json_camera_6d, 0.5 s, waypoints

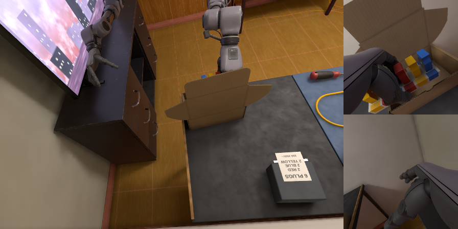R -293 -179 802, 76 64 5, -59 73 -34, 96, tips 15 -12 123, 26 105 124, 5 106 125, -16 106 122, -40 102 103. L 196 -132 706, 0 59 81, -6 -81 59, 45, tips 15 -15 125, 23 -76 125, 5 -75 125, -13 -74 122, -34 -73 109. Base. Camera 700, -20 -51 -83
{"right": {"position": [-0.293, -0.179, 0.802], "rotation": [0.255, -0.228, -0.940, -0.593, 0.730, -0.338], "gripper": 0.096, "thumb": [0.015, -0.012, 0.123], "index": [0.026, 0.105, 0.124], "middle": [0.005, 0.106, 0.125], "ring": [-0.016, 0.106, 0.122], "little": [-0.040, 0.102, 0.103]}, "left": {"position": [0.196, -0.132, 0.706], "rotation": [-0.998, 0.045, -0.034, -0.056, -0.805, 0.590], "gripper": 0.045, "thumb": [0.015, -0.015, 0.125], "index": [0.023, -0.076, 0.125], "middle": [0.005, -0.075, 0.125], "ring": [-0.013, -0.074, 0.122], "little": [-0.034, -0.073, 0.109]}, "base": [0.000, 0.000, 0.000]}

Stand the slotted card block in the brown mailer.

{"right": {"position": [-0.291, -0.179, 0.801], "rotation": [0.254, -0.229, -0.940, -0.594, 0.730, -0.338], "gripper": 0.096, "thumb": [0.015, -0.012, 0.123], "index": [0.026, 0.105, 0.124], "middle": [0.005, 0.106, 0.125], "ring": [-0.016, 0.106, 0.122], "little": [-0.040, 0.102, 0.103]}, "left": {"position": [0.198, -0.132, 0.704], "rotation": [-0.998, 0.044, -0.034, -0.055, -0.804, 0.592], "gripper": 0.030, "thumb": [0.015, -0.036, 0.121], "index": [0.022, -0.066, 0.124], "middle": [0.005, -0.070, 0.124], "ring": [-0.013, -0.071, 0.121], "little": [-0.033, -0.073, 0.109]}, "base": [-0.013, -0.028, -0.048]}
